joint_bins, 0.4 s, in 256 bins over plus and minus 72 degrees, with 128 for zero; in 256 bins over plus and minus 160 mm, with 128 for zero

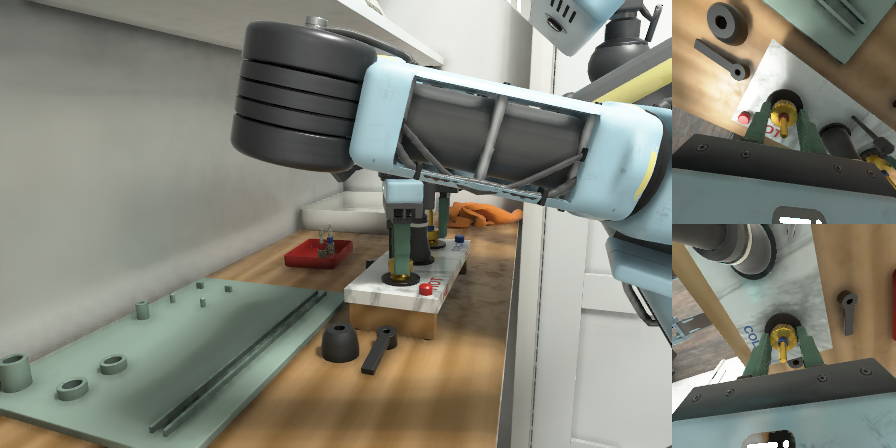R joints 131 33 -88 121 102 -92 2, 400 -104 92, -1 0 -100, 100 -6 -1, 36. L joints 136 33 -93 124 -77 88 -66, 388 100 91, 1 1 -100, 40 -92 0, 37. Torso joints 358. Base. Camera 179 714 287, 44 -87 -21, -89 -44 -3

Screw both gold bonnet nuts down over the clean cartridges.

131 128 124 128 129 131 182 60 124 128 132 127 127 131 74 61 128 128 128 128
